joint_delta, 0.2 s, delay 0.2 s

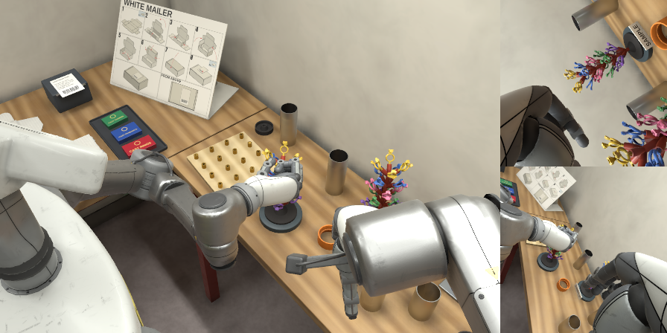R joints 80 96 -49 133 -71 64 -161, 387 -197 389, 0 0 -100, 71 70 0, 104, tips 9 -10 133, 25 112 135, 7 113 135, -11 113 131. L joints 42 28 -69 130 -33 -106 -11, 559 116 249, 71 68 -16, -68 73 5, 16, tips 15 -28 134, 17 -73 136, 7 -47 79, -11 -44 71. Torso joints 721. Base. Camera 69 -405 960, 43 56 -71, 77 -64 -3

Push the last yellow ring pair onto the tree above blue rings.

R500500500500500500501500t500500500i500500500r500500500 L515352621444489499341501t500500500i499500500m500500501r500500500 B500500500
